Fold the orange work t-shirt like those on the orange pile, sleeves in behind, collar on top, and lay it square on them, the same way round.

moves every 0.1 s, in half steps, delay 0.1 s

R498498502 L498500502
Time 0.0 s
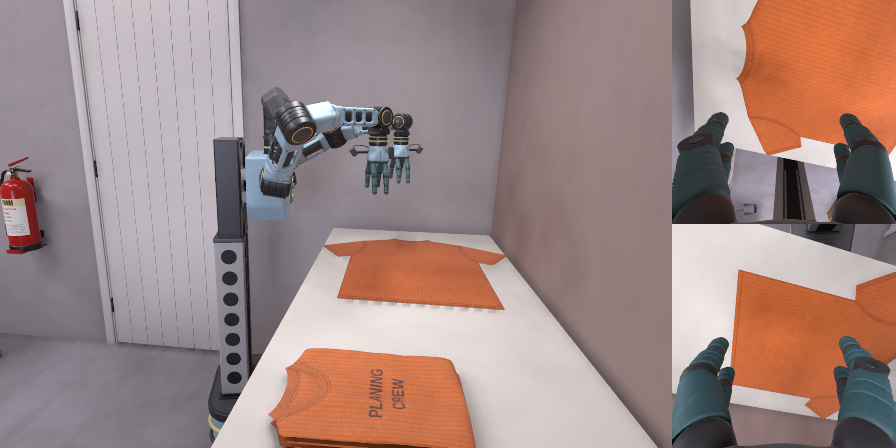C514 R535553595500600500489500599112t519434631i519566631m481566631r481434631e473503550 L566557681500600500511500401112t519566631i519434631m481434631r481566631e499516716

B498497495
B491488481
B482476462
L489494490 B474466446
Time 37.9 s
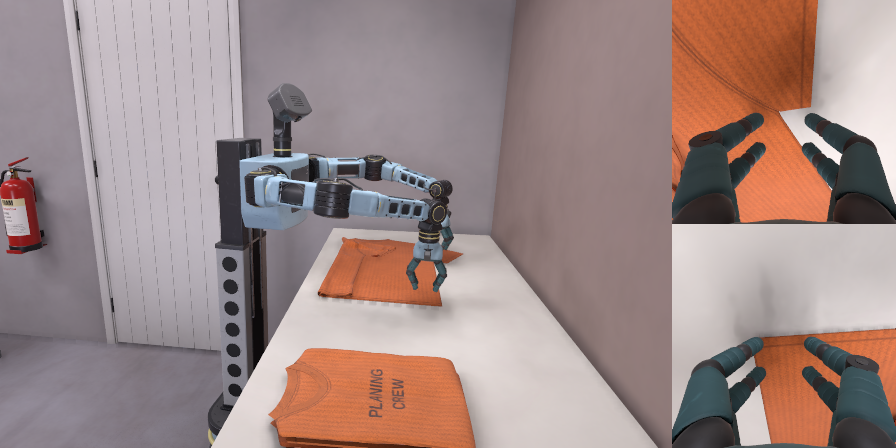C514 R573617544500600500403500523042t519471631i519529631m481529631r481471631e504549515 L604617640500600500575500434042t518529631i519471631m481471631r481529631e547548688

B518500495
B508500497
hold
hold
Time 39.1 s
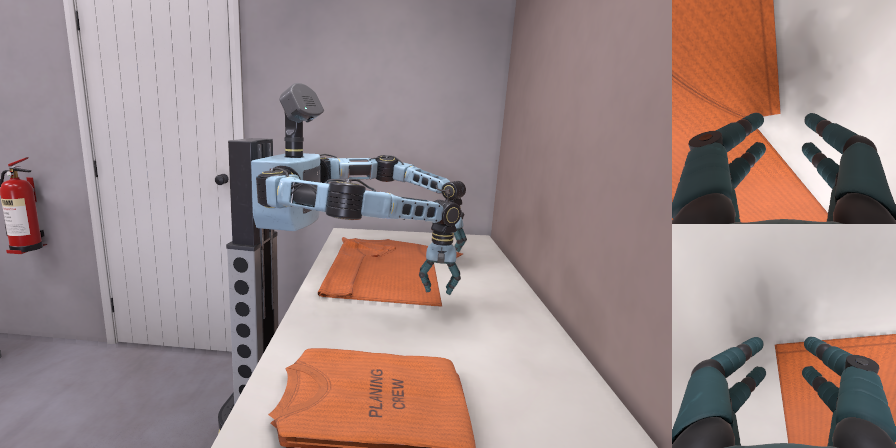C514 R578617541500600500403500524042t519471631i519529631m481529631r481471631e507549513 L610617637500600500574500433042t518529631i519471631m481471631r481529631e552548686

R497502504 L501502508
R495504507500498500500 L503502519
R494506513 L505506529500498500500
R493508515500496500500 L508508538
R493510519500496500500 L511510544500496500500
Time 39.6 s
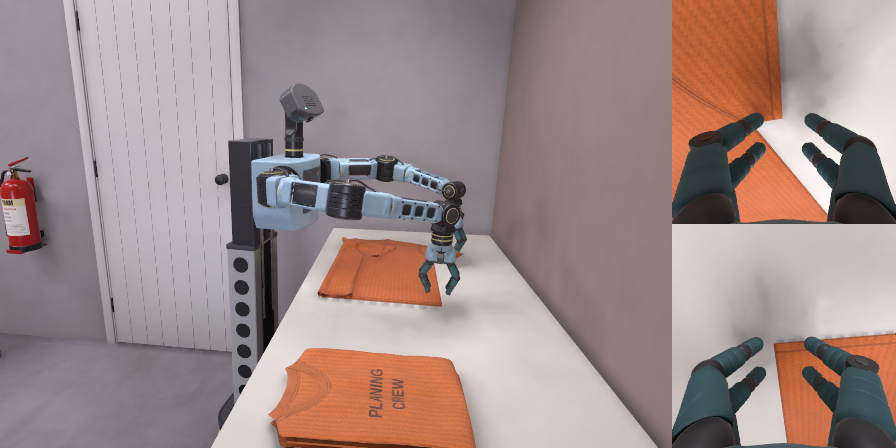C514 R578618542500600500403500523042t519471631i519529631m481529631r481471631e507549514 L611618639500600500574500433042t518529631i519471631m481471631r481529631e552548686

R493512519500496500500 L514510549
R490512521500494500500 L514512553500496500500
R490512521 L515512555
R490512523500494500500 L515514557500496500500
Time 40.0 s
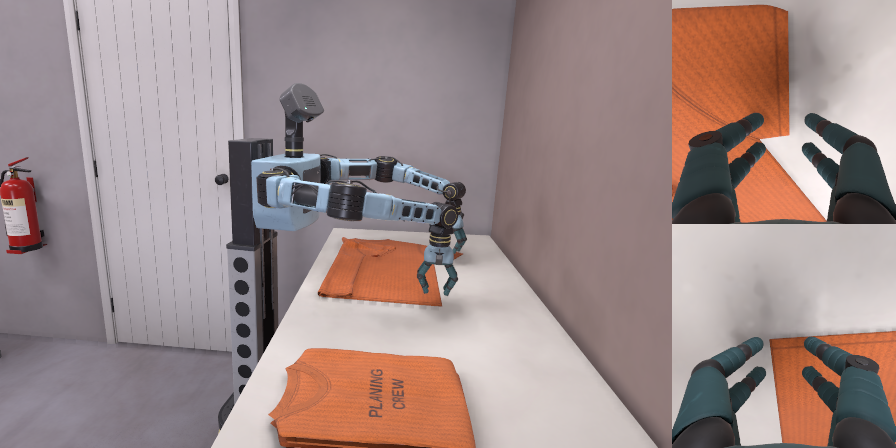C514 R577620545500600500402500521042t519471631i519529631m481529631r481471631e508550514 L613620647500600500575500434042t518529631i519471631m481471631r481529631e551549689

R492514523 L515514557
R492514523500494500500 L515514555500496498500
R492514521 L514512553500496498500
R492512521500494498500 L514510551
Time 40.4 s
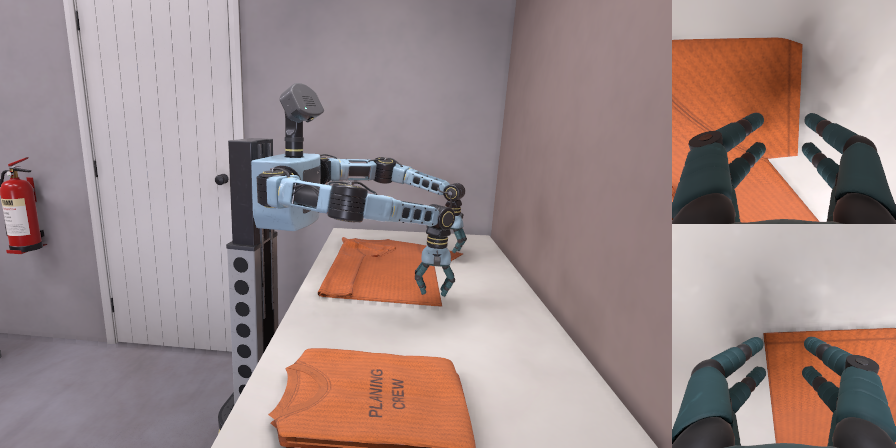C514 R576622548500600500402500518042t519471631i519529631m481529631r481471631e508550515 L616622655500600500577500436042t518529631i519471631m481471631r481529631e550551692

R493510519 L511510546502496500500
R493508515 L509508542
R494508513500498500500 L507508534
L504504523
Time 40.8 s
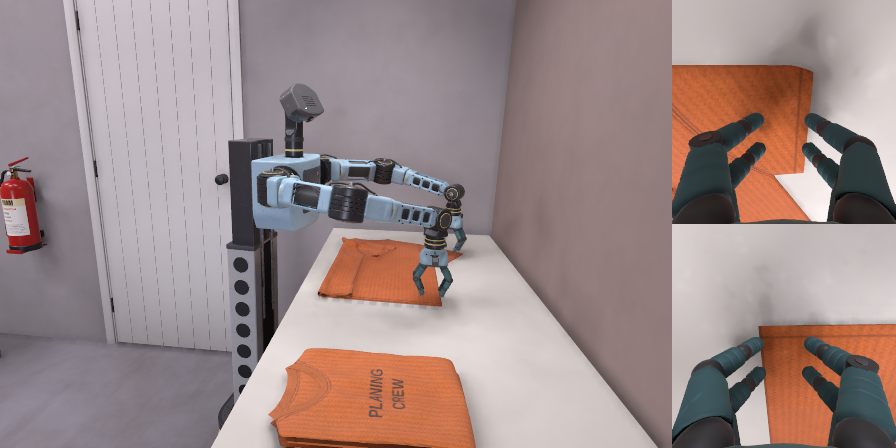C514 R575624551500600500401500516042t519471631i519529631m481529631r481471631e509551516 L618624663500600500578500437042t518529631i519471631m481471631r481529631e550552694

hold
R496500501
hold
hold
hold
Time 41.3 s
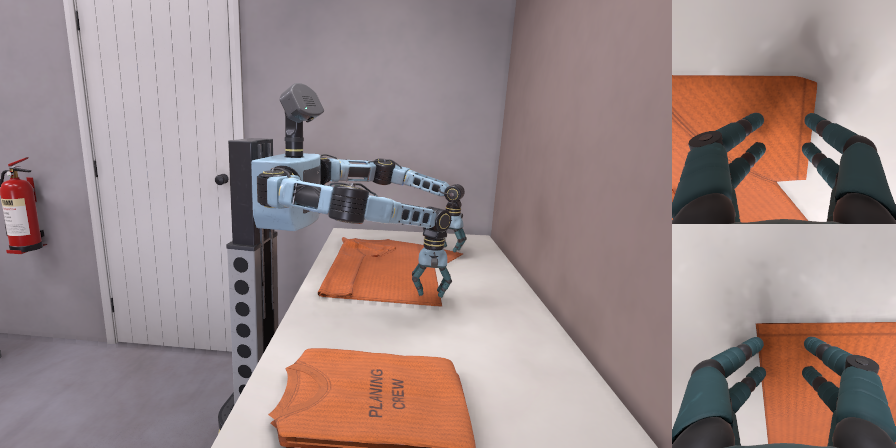C514 R575624552500600500401500516042t519471631i519529631m481529631r481471631e509552516 L619624665500600500578500437042t518529631i519471631m481471631r481529631e550553694

hold
hold
L498498498
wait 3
R498502500 L496502499
R498506500 L496504499
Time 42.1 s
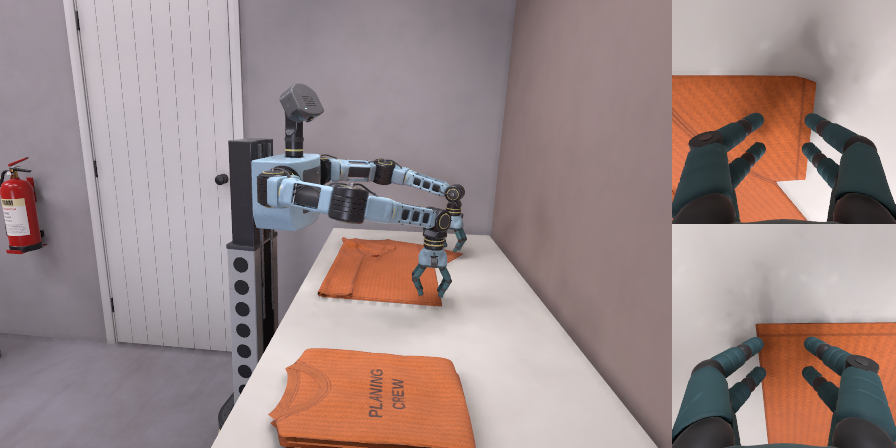C514 R575624552500600500401500516042t519471631i519529631m481529631r481471631e509552516 L619624664500600500578500437042t518529631i519471631m481471631r481529631e550553694

R498512502 L496510499
R496514501 L496514499
R496516501 L496516499
R496518499 L496518499
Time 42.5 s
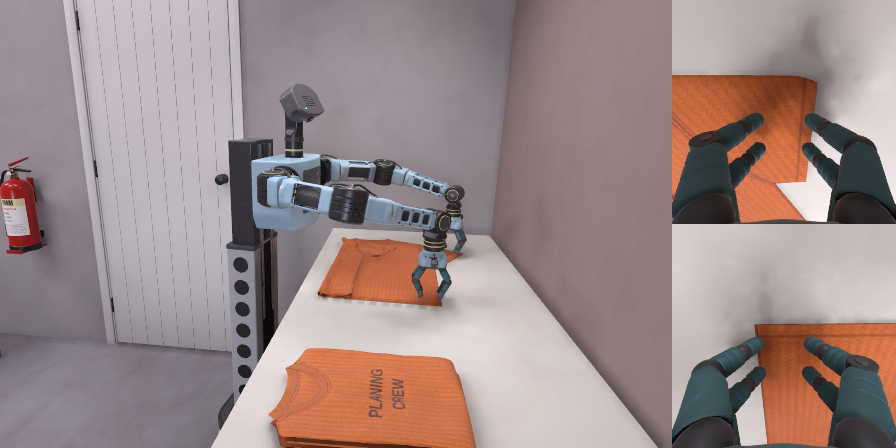C514 R575626552500600500401500516042t519471631i519529631m481529631r481471631e509553516 L619626664500600500578500437042t518529631i519471631m481471631r481529631e550554694

R496518499 L496518499
R496518499 L496516501
R498516502 L496514501
R498514502 L496512501
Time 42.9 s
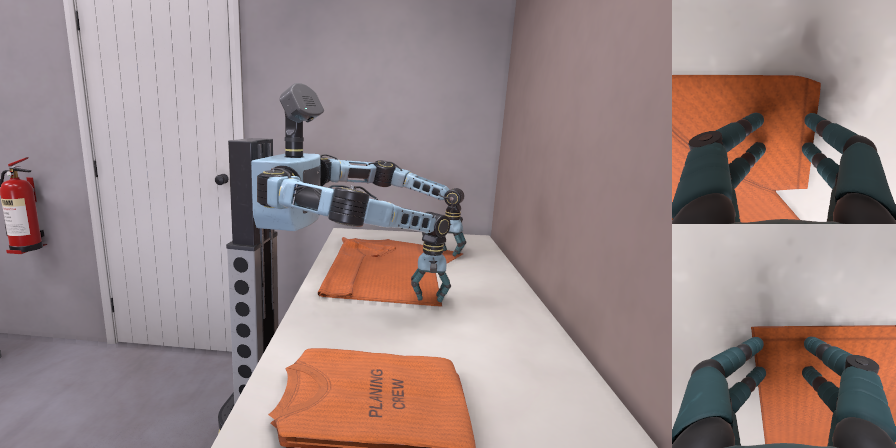C514 R575629552500600500401500516042t519471631i519529631m481529631r481471631e509554516 L619629664500600500578500437042t518529631i519471631m481471631r481529631e550555693

hold
L498504500
hold
hold
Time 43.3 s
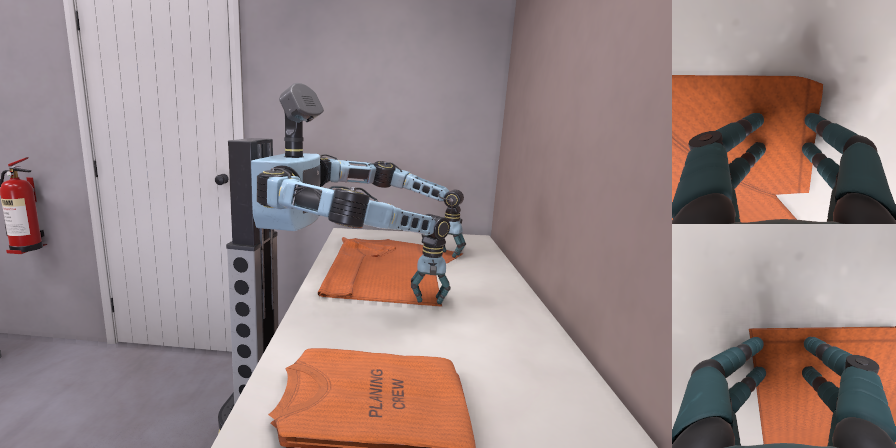C514 R574630552500600500401500516041t519471631i519529631m481528631r481471631e510554517 L619630664500600500578500437042t518529631i519471631m481471631r481529631e550555693

hold
hold
Rt500509498i500488498m500488498r500512498 Lt500491498i500513497m500513497r500487497
Rt500517495i500476493m500476493r500524493 Lt500483495i500526492m500525492r500474492
Rt500521493i500469488m500469488r500531488 Lt500478492i500532487m500532487r500467486
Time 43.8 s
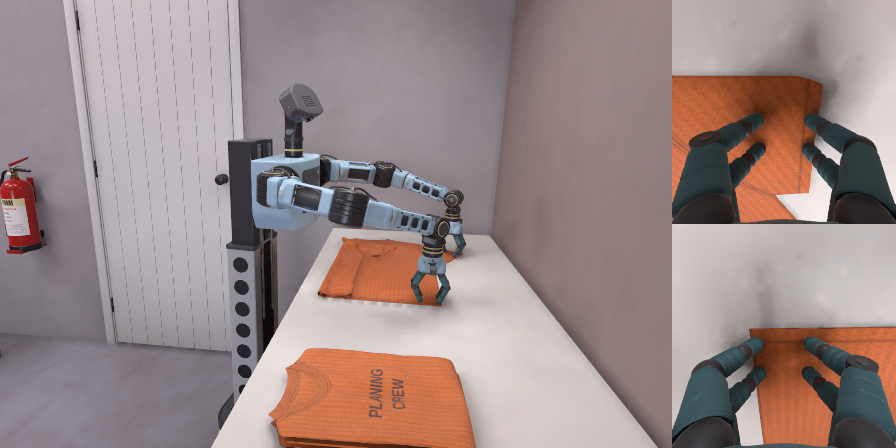C514 R574630552500600500401500516038t519473631i519527631m481527631r481473631e510554517 L619630664500600500578500437038t518527631i519473630m481473630r481527631e550555693

Rt500513496i500481493m500481493r500518493 Lt500487496i500519493m500519493r500481493
Rt500504501i500496500m500495500r500505500 Lt500496500i500504500m500504500r500496500
Rt500500502i500502503m500499502r500501502 Lt500500502i500498503m500500502r500500502
Rt500499502i500503503m500501502r500499502 Lt500501503i500496504m500498503r500502503
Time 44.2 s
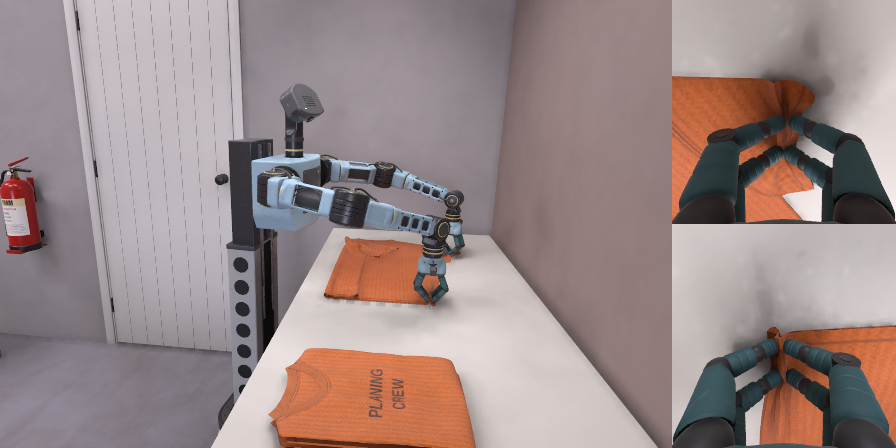C514 R575630552500600500401500516003t519488628i519507626m481509627r481491627e510554517 L619630664500600500578500437002t518512627i519494625m481492626r481507626e550555693

Rt500498501i500504502m500502501r500498501 Lt500502502i500496503m500497502r500503502
Rt500495502i500508503m500507502r500493502 Lt500506502i500491503m500492503r500508503
Rt500491502i500512503m500512503r500489503 Lt500510502i500487503m500487503r500513503
Rt500490502i500512503m500513503r500488503 Lt500510502i500487503m500487503r500514503
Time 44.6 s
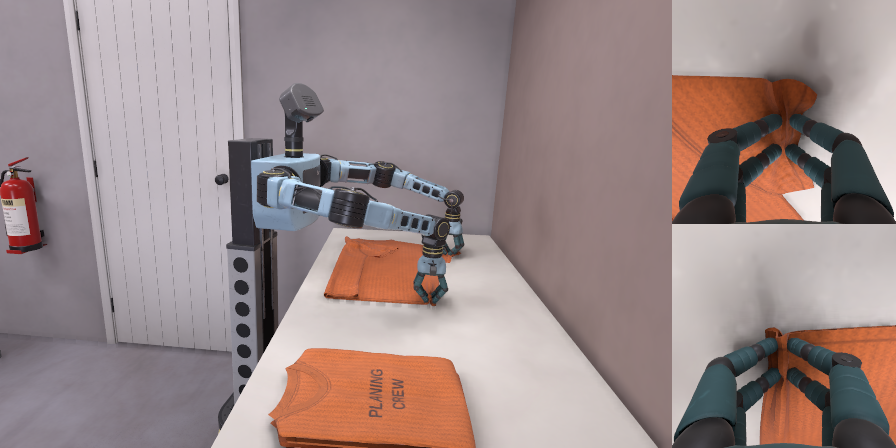C514 R574630552500600500401500516012t519485630i519513629m481513629r481486629e510554517 L619630664500600500578500437013t518516630i519487629m481487629r481512629e550555693

Rt500491501i500511502m500512502r500490502 Lt500508501r500512502
Rt500494501i500509501m500509501r500492501 Lt500506501i500493501m500494501r500509501
Rt500496500i500508501m500507501r500494500 Lt500505501m500496501r500507501
Rm500505501r500495500 Li500496500m500496500
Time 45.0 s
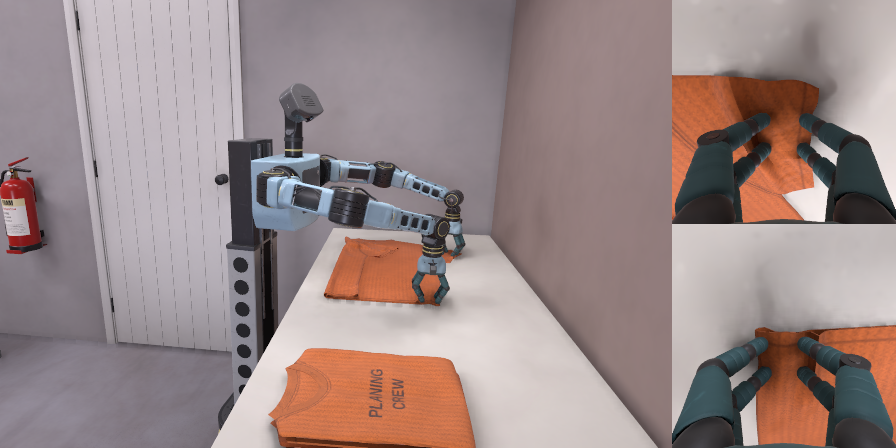C514 R574630552500600500401500516033t519475631i519524631m481524631r481476631e510554517 L619630664500600500578500437032t518524631i519477631m481477631r481524631e550555693

Rt500505499i500494499m500494499r500507499 Lt500496499i500506499m500506499r500495499
Rt500517495i500476492m500477492r500525492 Lt500486496i500522493m500521493r500479494
Rt500526489i500462481m500462481r500539481 Lt500477491i500535484m500534485r500466485
Rt500525489i500464479m500464480r500536479 Lt500477490i500533482m500532482r500467482
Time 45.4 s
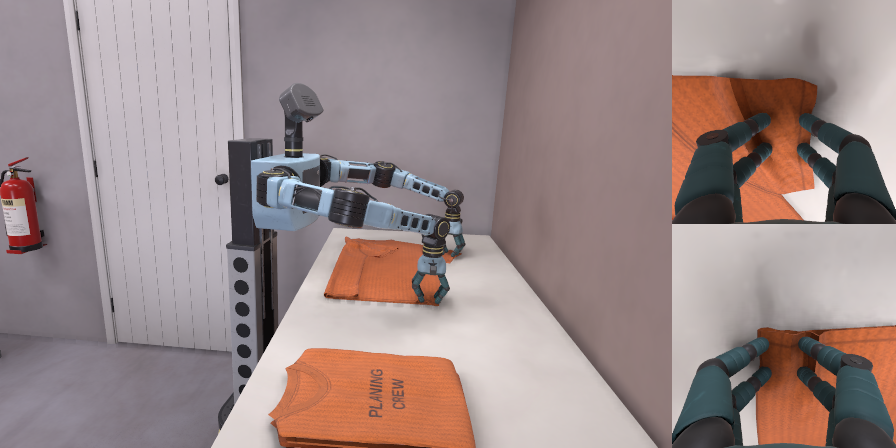C514 R574630552500600500401500516021t519481630i519518630m481518629r481482630e510554517 L619630664500600500578500437022t518520630i519482630m481483630r481519630e550555693

Rt500512496i500482491m500479490r500521489 Lt500489496i500515493m500517492r500483492
Rt500510497i500485493m500482492r500518491 Lt500491497i500512495m500514494r500485494
Rt500503500i500495499m500493498r500507498 Lt500497500i500502500m500504499r500494499
Rt500498502i500502502m500500501r500500501 Lt500501502i500499502m500500501r500499501
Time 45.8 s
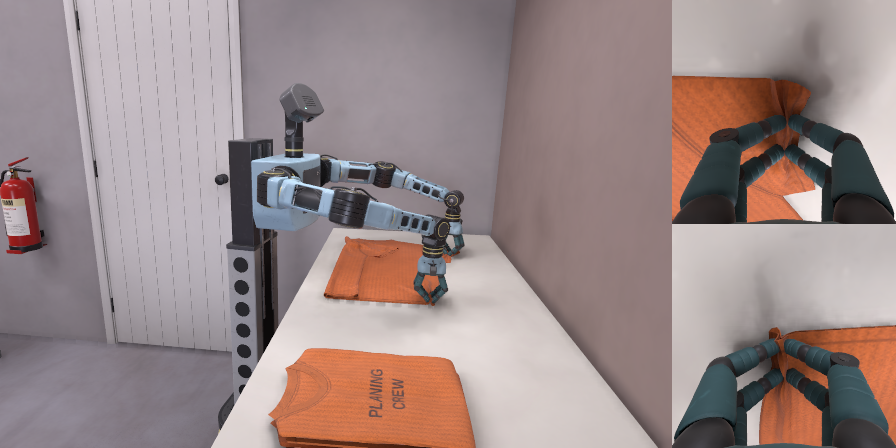C514 R574630552500600500401500516000t518490627i519506626m481508627r481492627e510554517 L619630664500600500578500437001t518512628i519495626m481493627r481509627e550555693

Rt500503500i500494499m500492498r500508498 Lt500495499i500508498m500510497r500490497
Rt500512495i500482491m500480490r500520490 Lt500486494i500521489m500522488r500478488
Rt500522487i500469478m500468477r500533477 Lt500477487i500531477m500533476r500467476
Rt500523487i500469477m500466476r500534475 Lt500476486i500531476m500533475r500466475
Rt500523487i500469477m500466475 Li500531476m500533475
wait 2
R498498500 L496494499500498500500
R498494500 L496488499
R496490499500502498500 L496480501500496500500
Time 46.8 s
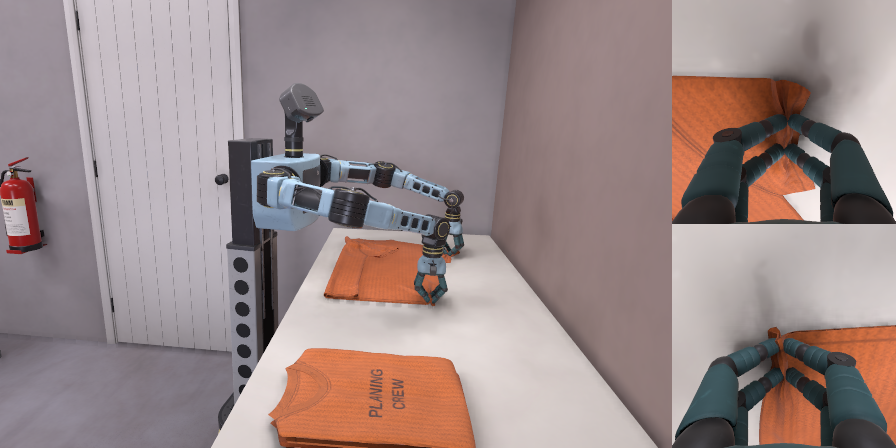C514 R574630552500600500401500516000t518490628i519505627m481508628r481492628e510554517 L619630664500600500578500437000t518511629i519495627m481493628r481509628e550555693

R496486499 L494474501500496500500
R494484499501504496500 L492468501500494500500
R494482499499504496500 L490464500500494500500
R494482501499504496500 L488460500500494500500
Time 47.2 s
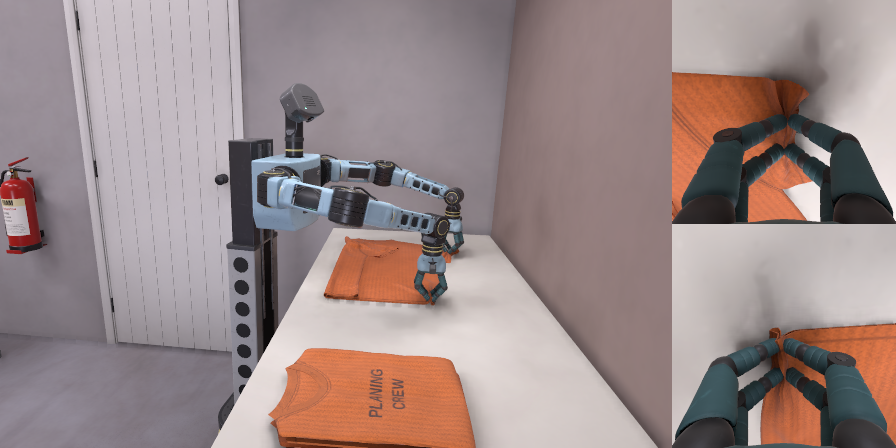C514 R574629552501600500401501517000t518490628i519505627m481508628r481492628e509554516 L618627664500600500579500439000t518511629i519495627m481493628r481509628e550554694

R494482501499504496500 L486460502500494500500
R492484501499506496500 L486458502498490498500
R492484501499506494500 L481458503499486496500
R490484500499508494500 L479458503497484495500
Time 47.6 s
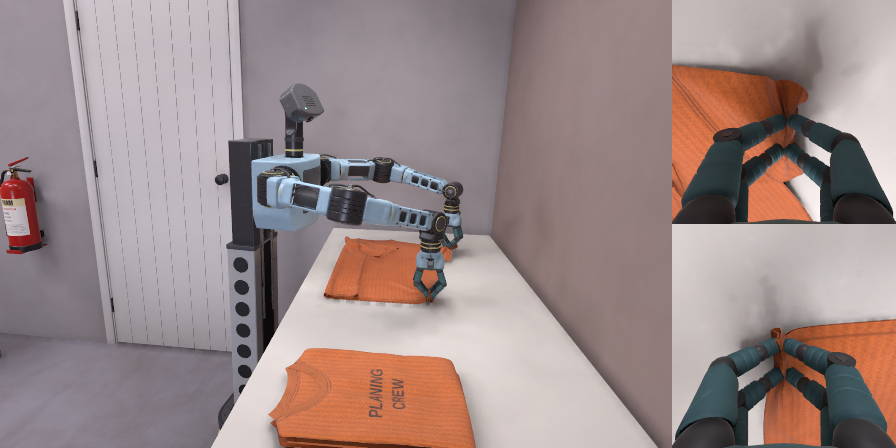C514 R574626552503600499402503519000t518490628i519505627m481508628r481492628e508552514 L617621665500600500581500442000t518511629i519495627m481493628r481509628e549551697

R489484502499508492500 L475458502497482495500
R488486502499508492500 L471458503497482495500
R488486500499508492500 L467460503497482495500
R488488500499508494500 L465462504497482495500
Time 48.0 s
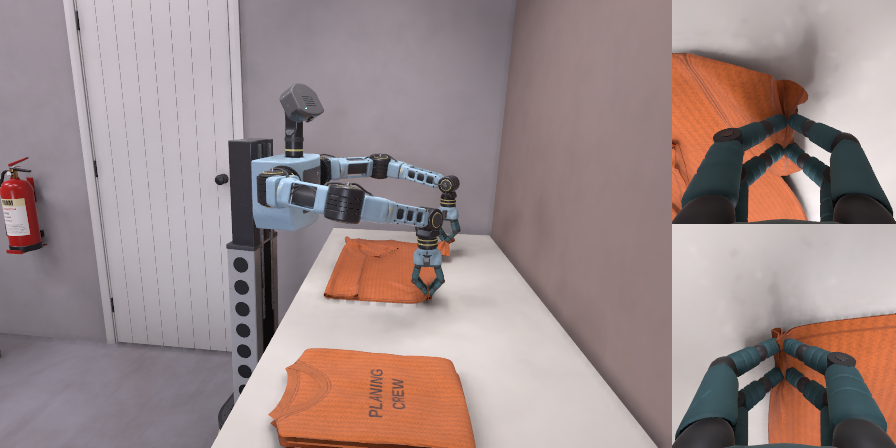C514 R572624552508600498403508524000t518490628i519505627m481508628r481492628e506550512 L613614665503600499587497450000t518511629i519496627m481493628r481509628e545547705

R488488500497508493500 L465464504497482495500r500466475
R488490500497506493500 L465468504497484495500
R490490500499506494500 L465470504497486495500e479482531
R490492500499504496500 L469474503497488495500
